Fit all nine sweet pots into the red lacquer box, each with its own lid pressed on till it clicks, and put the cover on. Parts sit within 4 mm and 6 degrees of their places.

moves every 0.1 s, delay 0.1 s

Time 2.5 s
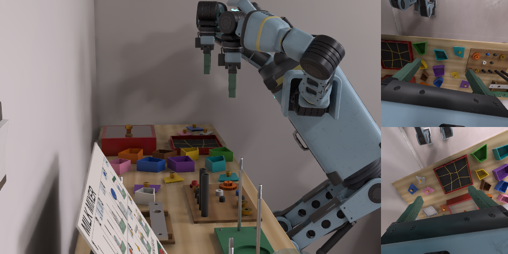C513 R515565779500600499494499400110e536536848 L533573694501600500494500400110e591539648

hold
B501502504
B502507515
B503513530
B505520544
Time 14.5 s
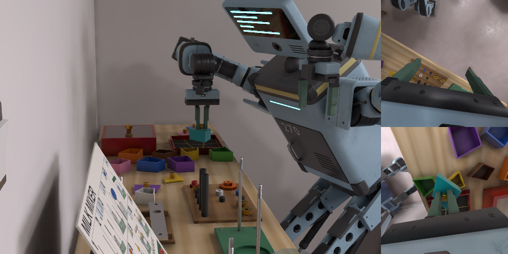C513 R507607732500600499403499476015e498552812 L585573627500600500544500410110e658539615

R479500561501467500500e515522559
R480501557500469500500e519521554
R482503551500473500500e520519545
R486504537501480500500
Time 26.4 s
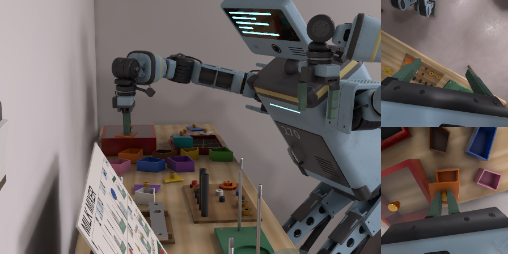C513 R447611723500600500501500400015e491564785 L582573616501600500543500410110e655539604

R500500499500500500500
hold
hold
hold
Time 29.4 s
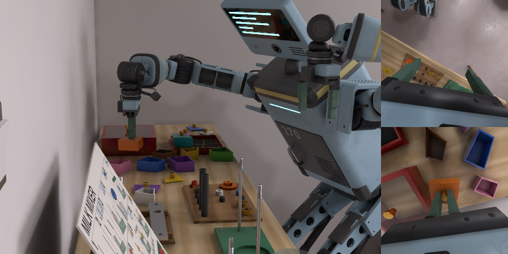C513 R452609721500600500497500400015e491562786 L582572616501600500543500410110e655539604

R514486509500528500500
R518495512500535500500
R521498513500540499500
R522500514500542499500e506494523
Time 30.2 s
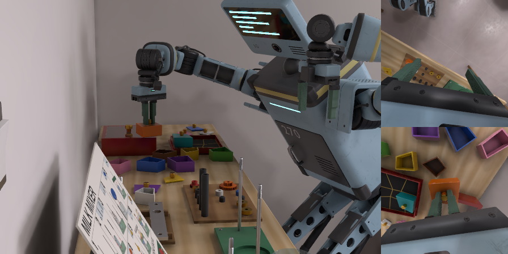C513 R469604732500600500408500461015e495557803 L582573616501600500543500410110e655539604

R521499513500543500500
R522500514500543500500
R522500514500542500500
R522500513500542499500
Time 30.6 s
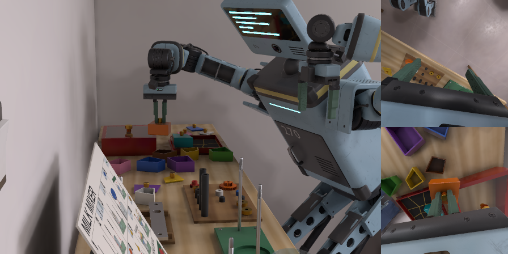C513 R477604737499600499401499516015e498556812 L582573616501600500543500410110e655539604

R522499513500543499500
R521500513501543500500
R521501513501542500500e505507515
R521505513500540500500e504513515
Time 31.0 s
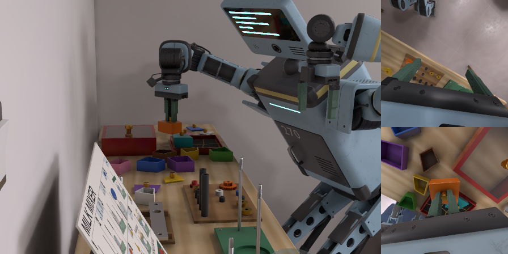C513 R486604743500600500430500571015e501557819 L582572616501600500543500410110e655539604

R519510512500537500500
R514511508500528499500
R509509505500518499500
R504506503500509500500
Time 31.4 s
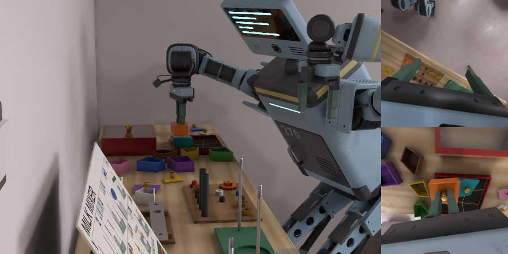C513 R493608748500600500470500595015e503560824 L582572616501600500543500410110e655539604

hold
hold
hold
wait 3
R501502501
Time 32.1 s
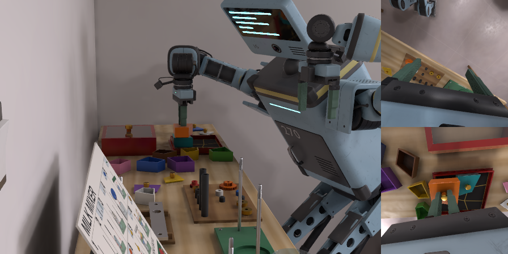C513 R493609748500600500475500597015e503561824 L582573616501600500543500410110e655539604

R501504502
R502506503
R502506503
R501506502
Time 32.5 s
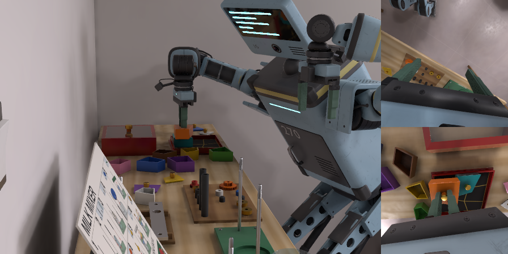C513 R494611749500600500475500597015e503562825 L582573616501600500543500410110e655539604

R500507500
R500508500
R500508500
R500509500
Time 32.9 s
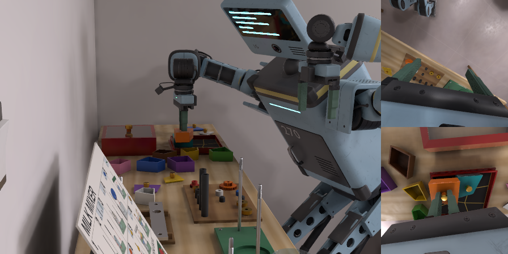C513 R494615749500600500475500597015e503563826 L582573616501600500543500410110e655539604

R500509500
R500509500
R500509500
R500509500
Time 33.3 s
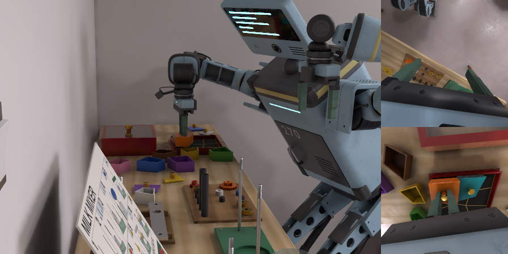C513 R494619749500600500475500597015e503565826 L582573616501600500543500410110e655539604

R500509500
R500508500e500500500
R500506500e500499499
R500503500e500500500
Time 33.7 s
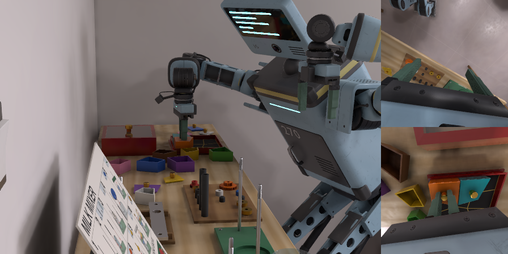C513 R494622749500600500475500597015e502566826 L582573616501600500543500410110e655539604

R500503500e500500500
hold
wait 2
R500500500
R500499500500500500510
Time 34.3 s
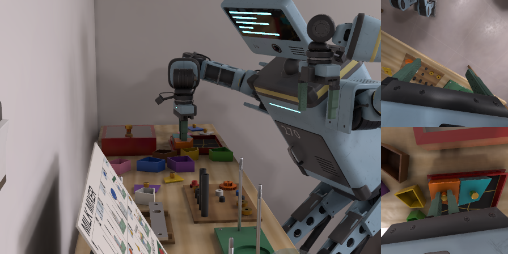C513 R494622749500600500475500597015e502565826 L582573616501600500543500410110e655539604

R500499500500500500506
hold
hold
hold
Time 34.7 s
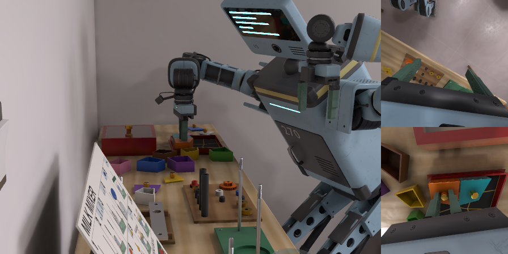C513 R494622749500600500475500597021e502565826 L582573616501600500543500410110e655539604

R500497500
R499492501500499500509
R496484504500496500500
R490478508500491500500
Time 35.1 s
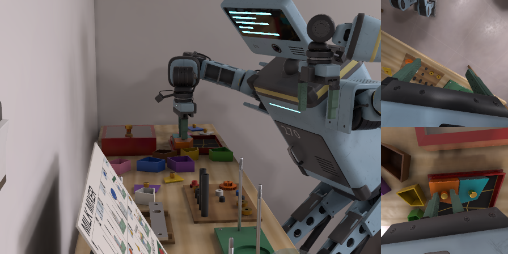C513 R493619750500600500472500596030e503564826 L582573616501600500543500410110e655539604

R479482516500480500500
R469491524500469500500
R463498530500463500500
R461500532500461500500
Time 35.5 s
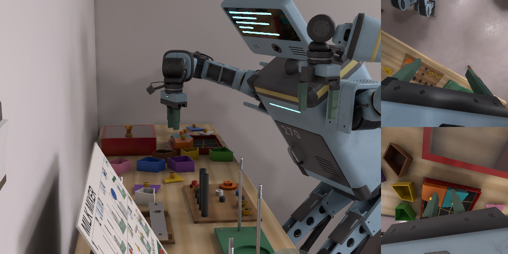C513 R481614759500600500437500577030e506567831 L582573616501600500543500410110e655539604

R460500532500460500500
R460500532500460500500
R460500532500460501500
R460501532501460501500
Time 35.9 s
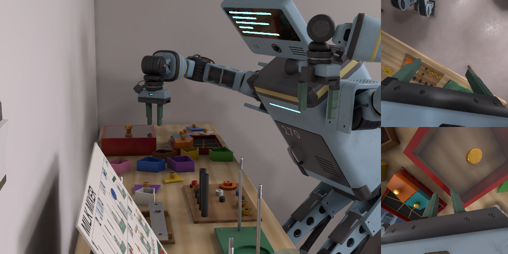C513 R463614773501600499404501529030e507570834 L582573616501600500543500410110e655539604

R460500531500460501500e498498497
R461500530500460500500
R462499530500461501500
R462501530500462501500
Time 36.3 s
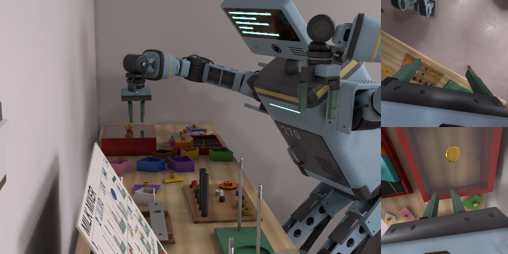C513 R446614786501600499404500472030e506570832 L582573616501600500543500410110e655539604

R461501530500462501500
R462505529501462500500
R464509528501463501500
R468512524500468501500
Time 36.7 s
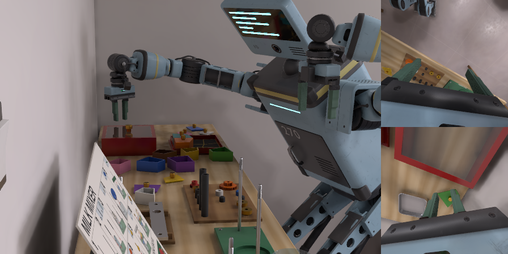C513 R430616798501600500433500426030e501571824 L582573616501600500543500410110e655539604

R475513519500476501500
R484511511501484501500
R492506504501492501500
hold
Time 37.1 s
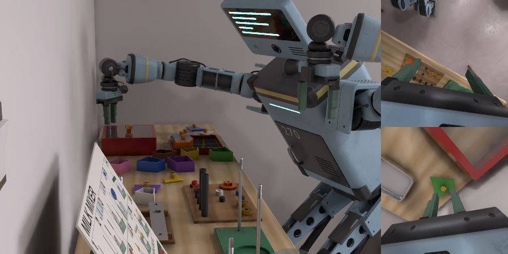C513 R422620804500600500454500411030e497573818 L582573616501600500543500410110e655539604

R500500499500500500500
hold
R500500500
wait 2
R501506500
R503511500
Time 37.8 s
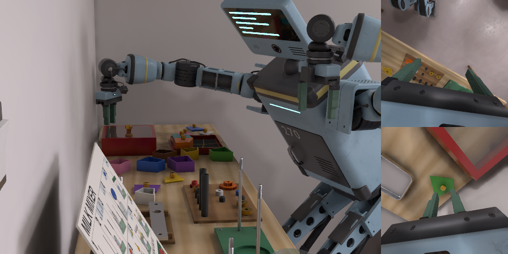C513 R422621804500600500454500411030e497573818 L582573616501600500543500410110e655539604

R504514501
R503514501
R501514501
R500514499e501501501
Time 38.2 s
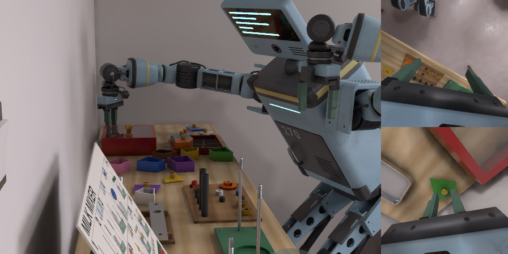C513 R424626804500600500454500411030e498575821 L582573616501600500543500410110e655539604

R500512499
R500509500
R500507501
R500504500
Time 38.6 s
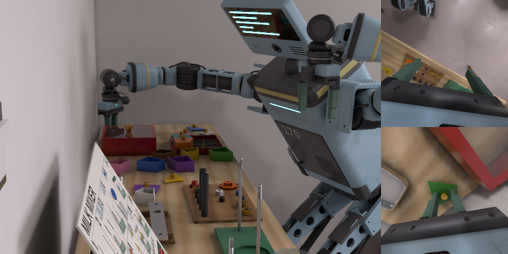C513 R423631804500600500454500411030e498576821 L582573616501600500543500410110e655539604

hold
hold
R500500500500500500470
hold
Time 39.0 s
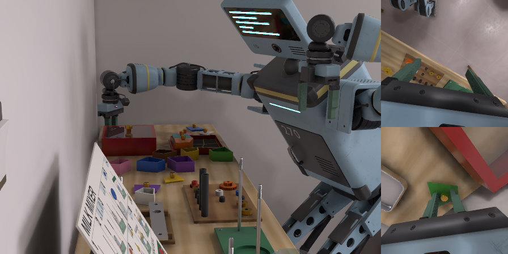C513 R423632804500600500454500411026e498576821 L582573616501600500543500410110e655539604

hold
hold
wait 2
R500496500
R501489500
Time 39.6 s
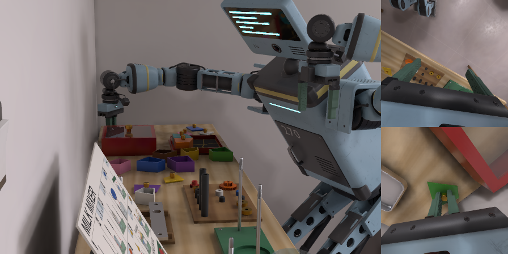C513 R424632804500600500454500411015e498576821 L582573616501600500543500410110e655539604

R504475498500501500500
R509464494500502500500
R522460483500505500500
R535464473500508500500
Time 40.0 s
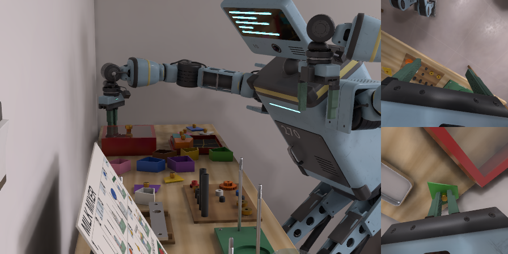C513 R426620802500600500452500412015e501571825 L582573616501600500543500410110e655539604

R545476467500510500500
R550489464500511499500
R553497461500512499500
R555500458499513499500e510500512
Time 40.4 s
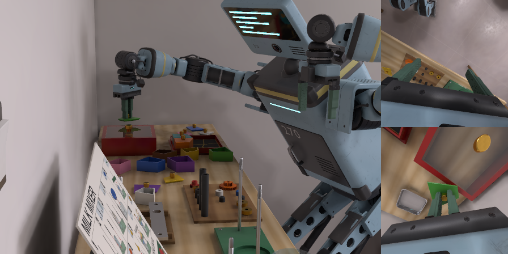C513 R446611788499600501439500421015e507571834 L582573616501600500543500410110e655539604

R557501458499513499500e507496507
R557500458499512499500
R557501458499513499500
R557501457500513499500
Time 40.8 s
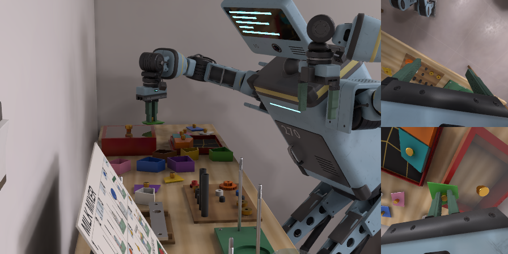C513 R471611771499600500426499433015e509569836 L582573616501600500543500410110e655539604

R557501457500513499500
R557500457499513499500e487488480
R557501457499513499500e485483475
R557501457500513499500e482479467
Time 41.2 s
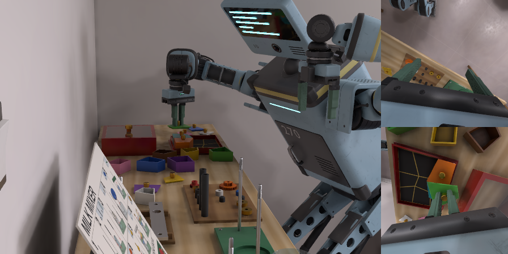C513 R498611751499600500413499451015e504564827 L582573616501600500543500410110e655539604

R556501458500512499500
R554500459499512499500
R545500467499510499500
R533501476500507498500
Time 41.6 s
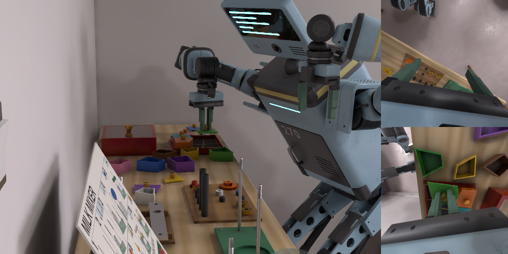C513 R521611736499600500406499466015e497556809 L582573616501600500543500410110e655539604

R518501486500504498500e497489479
R507501494e499495492
R502500498499501500500
hold
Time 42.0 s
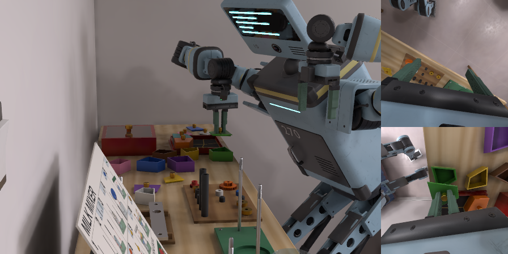C513 R526611732500600500405500470015e496554803 L582572616501600500543500410110e655539604

hold
hold
hold
R500505497500499500500
R500510493
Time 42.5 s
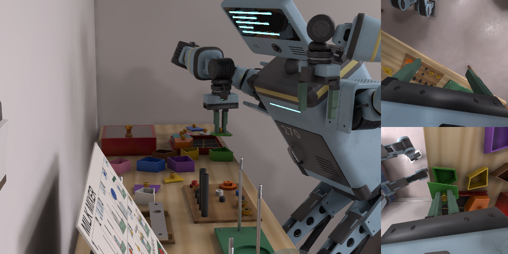C513 R526612732500600500405500470015e496554803 L582573616501600500543500410110e655539604

R499515488500498500500
R499518485500497500500
R499517487
R500513491500499500500
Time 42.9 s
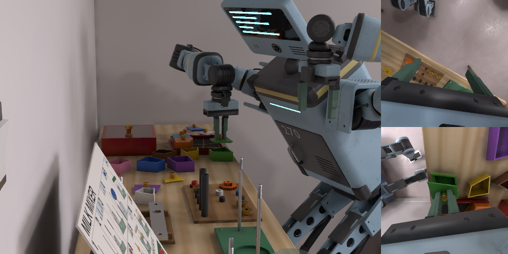C513 R526618727500600500406500467015e494557796 L582573616501600500543500410110e655539604

R500510495
R500509499
R499507500
R500506500
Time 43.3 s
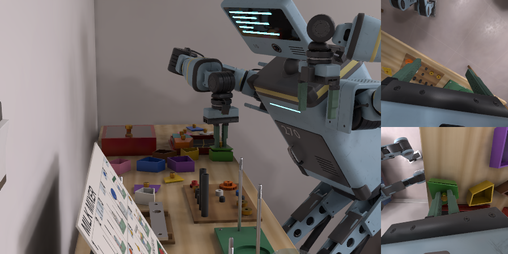C513 R526623725500600500406500467015e493559794 L582573616501600500543500410110e655539604

R500506500e500500499
R500507500
R500510500
R500513500
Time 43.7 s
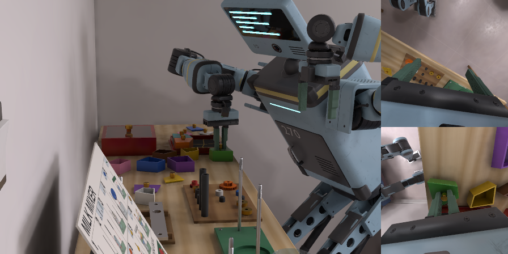C513 R526624725499600500406500467015e493559794 L583572617500600500543500410110e655539604

R500515500
R500517500
R500518500
hold
